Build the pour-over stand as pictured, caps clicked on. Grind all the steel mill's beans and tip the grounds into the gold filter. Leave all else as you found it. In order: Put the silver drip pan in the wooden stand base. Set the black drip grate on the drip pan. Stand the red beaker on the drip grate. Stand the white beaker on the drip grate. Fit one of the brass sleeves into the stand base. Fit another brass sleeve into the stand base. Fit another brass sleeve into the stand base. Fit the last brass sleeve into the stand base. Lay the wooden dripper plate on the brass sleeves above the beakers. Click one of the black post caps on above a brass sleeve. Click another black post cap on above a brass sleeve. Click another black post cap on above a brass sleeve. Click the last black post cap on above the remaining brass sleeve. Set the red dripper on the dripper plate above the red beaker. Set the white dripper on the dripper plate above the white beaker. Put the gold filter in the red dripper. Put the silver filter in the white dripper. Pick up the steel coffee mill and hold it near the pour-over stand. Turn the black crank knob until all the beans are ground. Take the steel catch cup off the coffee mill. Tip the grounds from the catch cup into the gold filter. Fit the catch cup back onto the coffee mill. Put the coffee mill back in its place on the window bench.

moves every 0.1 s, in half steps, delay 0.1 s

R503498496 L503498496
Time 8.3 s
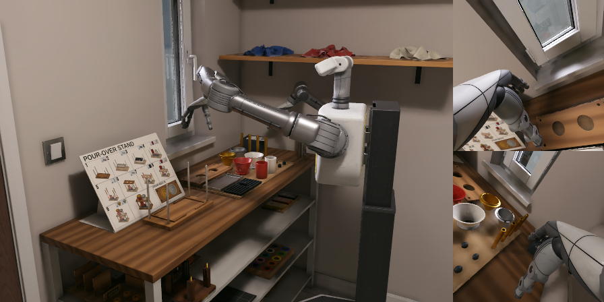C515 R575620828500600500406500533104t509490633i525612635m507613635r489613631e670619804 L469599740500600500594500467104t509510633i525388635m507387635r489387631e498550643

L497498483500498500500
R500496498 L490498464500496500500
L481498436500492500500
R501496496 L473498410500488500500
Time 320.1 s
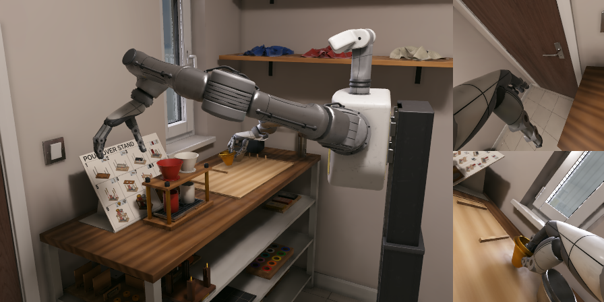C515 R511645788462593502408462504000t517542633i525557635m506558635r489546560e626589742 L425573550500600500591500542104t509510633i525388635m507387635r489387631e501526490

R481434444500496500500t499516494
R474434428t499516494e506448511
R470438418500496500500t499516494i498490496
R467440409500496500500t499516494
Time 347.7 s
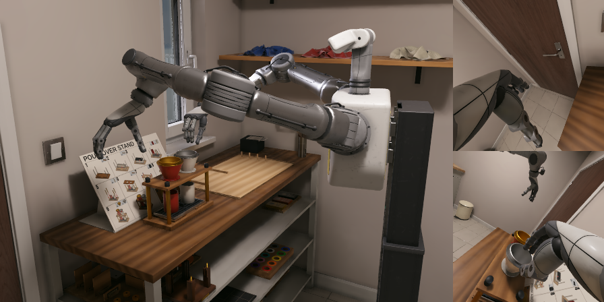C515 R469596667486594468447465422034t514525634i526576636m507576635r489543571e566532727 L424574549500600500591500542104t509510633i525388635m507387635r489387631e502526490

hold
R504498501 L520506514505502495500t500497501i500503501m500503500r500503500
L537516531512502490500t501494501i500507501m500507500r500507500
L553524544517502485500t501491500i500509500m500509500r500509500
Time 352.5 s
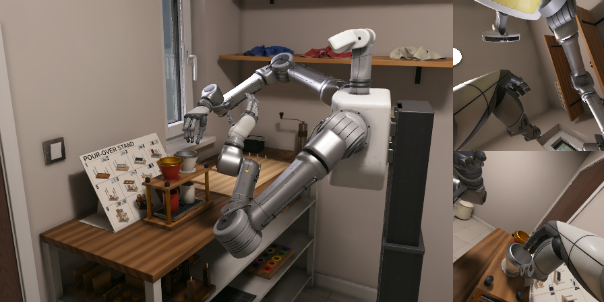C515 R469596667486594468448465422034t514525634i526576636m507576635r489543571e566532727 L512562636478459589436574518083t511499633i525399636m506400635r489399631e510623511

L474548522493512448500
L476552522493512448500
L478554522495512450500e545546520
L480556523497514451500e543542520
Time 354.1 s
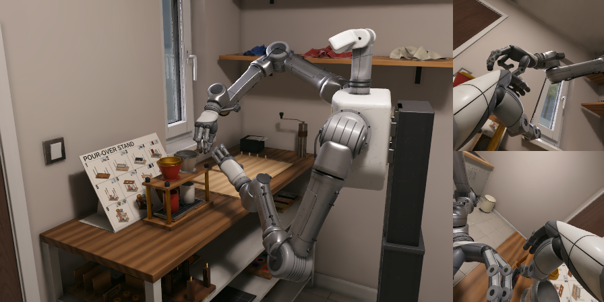C515 R484598633489598487467484407034t514525634i526576636m507576635r489543571e557516712 L504614659494493600576564509083t511499633i525399636m506400635r489399631e545652527

R545504392522476502500 L520554524503518450500
R545502394520480502500 L522550524503516450500
R544502402518482503500 L524546525504516452500
R537502419514486502500 L526540523504516454500
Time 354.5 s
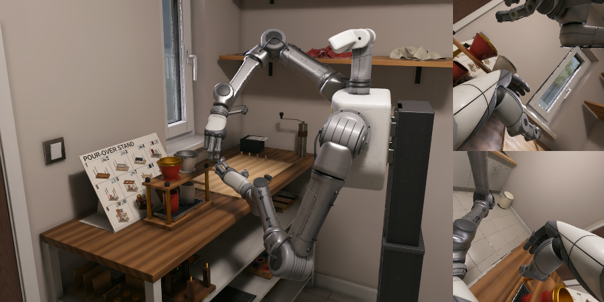C515 R492599614489599499480497402034t514525634i526576636m507576635r489543571e550507698 L508624664502491600593537501083t511499633i525399636m506400635r489399631e545652529

R531502438510490502500 L527534521503514458500
R521500459 L520526516503510470500
R513498474502496500500 L516516513502508480500
R508500487 L509508508500504490500
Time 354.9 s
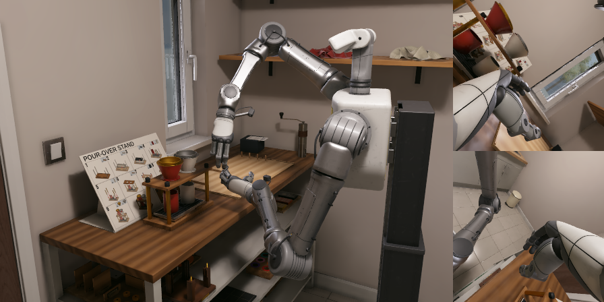C515 R497600602488599505487503401034t514525634i526576636m507576635r489543571e546500683 L514631668509485599599509493083t511499633i525399636m506400635r489399631e545652531

R505498495 L504502503501502496500
hold
hold
hold
hold
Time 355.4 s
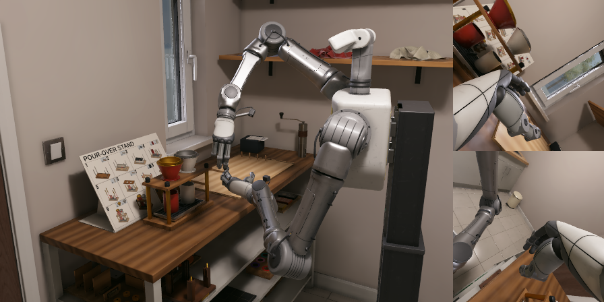C515 R498600601488599505487503401034t514525634i526576636m507576635r489543571e546500682 L514631668509485598599507492083t511499633i525399636m506400635r489399631e545652531

Re494516511
Re488530522
Re486542532
Re484550534
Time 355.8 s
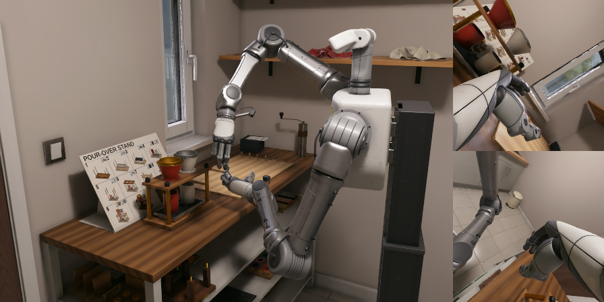C515 R498600601487599505487503401034t514525634i526576636m507576635r489543571e545503684 L514631668509485598599507492083t511499633i525399636m506400635r489399631e545652531

R502500498e484556536
R502498498e483562538
Re485570540
Re483580538
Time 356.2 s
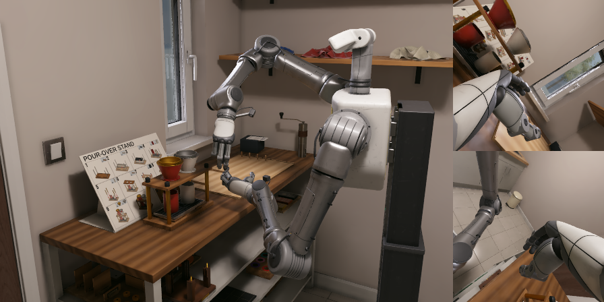C515 R498600601487599505487503401034t514525634i526576636m507576635r489543571e542516694 L514631668509485598599507492083t511499633i525399636m506400635r489399631e545652531

Re483590538
Re482596531
Re483606527
Re483614517
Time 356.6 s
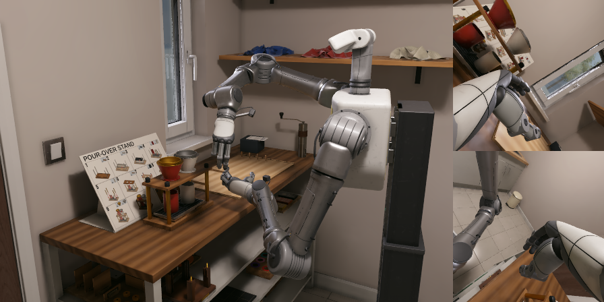C515 R498600601487599505487503401034t514525634i526576636m507576635r489543571e539535701 L514631668509485598599507492083t511499633i525399636m506400635r489399631e545652531

Re486620512
Re486626500
Re490630490
Re490628474
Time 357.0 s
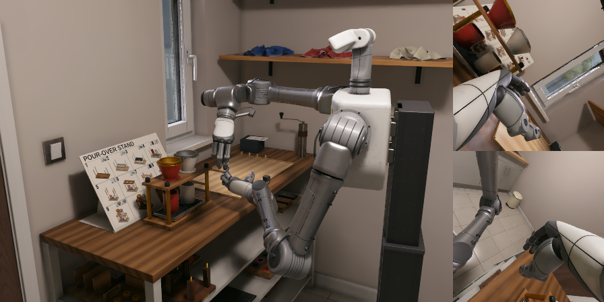C515 R497600601488599505487503401034t514525634i526576636m507576635r489543571e537554702 L514631668509485598599507492083t511499633i525399636m506400635r489399631e545652531

Re493630460
Re497624451
Re498590455
hold
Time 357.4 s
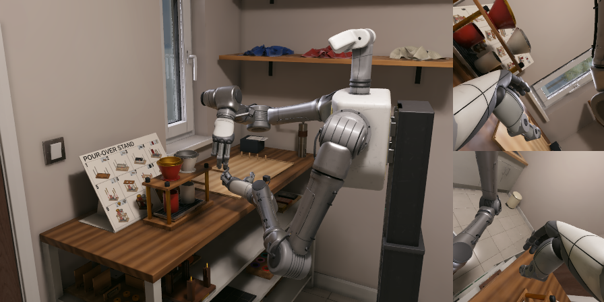C515 R497600602488599504486503401034t514525634i526576636m507576635r489543571e536586693 L514631668509485598599507492083t511499633i525399636m506400635r489399631e545652531

hold
hold
R502498500
R502498500500500500500
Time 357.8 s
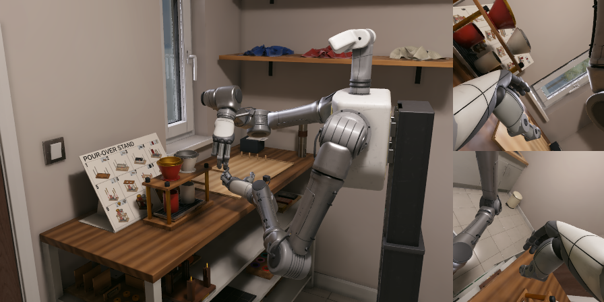C515 R498600601488599505487503401034t514525634i526576636m507576635r489543571e535586692 L514631668509485598599507492083t511499633i525399636m506400635r489399631e545652531

B500495497
B500486492
B499476486
L506500509498500500500 B499468481
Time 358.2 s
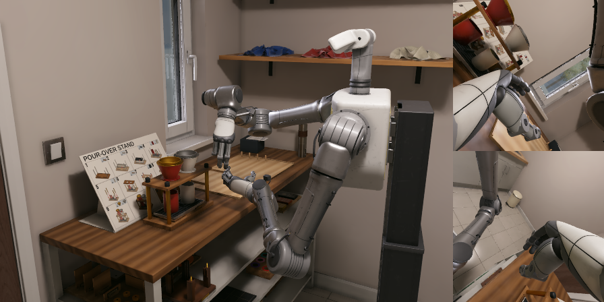C515 R499600605488599506485504401034t514525634i526576636m507576635r489543571e537586696 L516631672511484598599507490083t511499633i525399636m506400635r489399631e545652534

B499460475
B498452470
B497445466
B497439464
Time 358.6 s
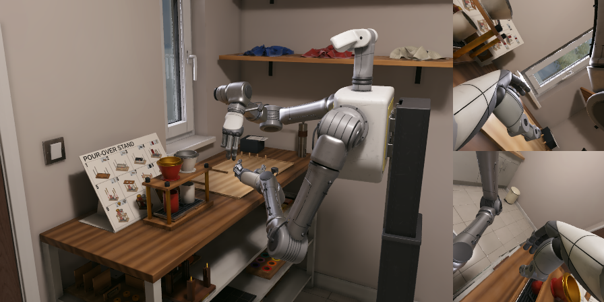C515 R509600636488599506477503403034t514525634i526576636m507576635r489543571e557586723 L533631701519485597598507481083t511499633i525399636m506400635r489399631e549652562

B497435461
B497431458
B496429456
B496428456
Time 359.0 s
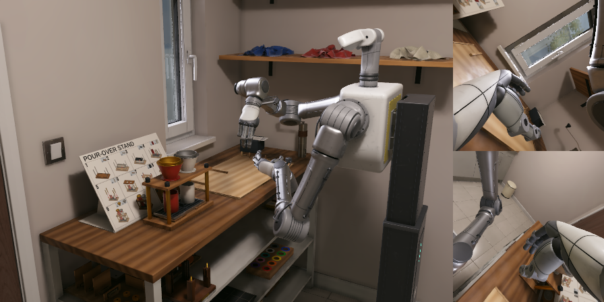C515 R528600675489599507465503406034t514525634i526576636m507576635r489543571e586586756 L559631737531485594595507470083t511499633i525399636m506400635r489399631e558652596

B496429457
B497429457
B497433459
B497437461
